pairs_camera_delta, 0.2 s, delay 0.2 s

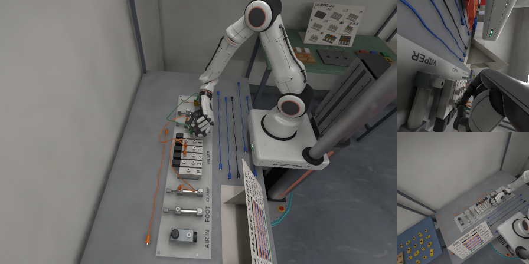R -40 4 1016, -71 70 8, 61 67 -43, 0, tips 26 50 154, 26 78 157, 9 64 89, -14 62 79, -32 59 72. Base. Camera 903, 6 -59 -80

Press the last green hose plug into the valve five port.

position x=+0 y=+2 z=+3 rotation rx=+0.1 ry=+0.1 rz=+0.0 thumb thumb_x=+2 thumb_y=+11 thumb_z=-5 index index_x=+2 index_y=-11 index_z=-6 middle middle_x=+0 middle_y=+0 middle_z=+0 ring ring_x=+0 ring_y=+0 ring_z=-1 little little_x=+1 little_y=+0 little_z=+0 | base forward=+0 left=+0 turn_left=+0.0
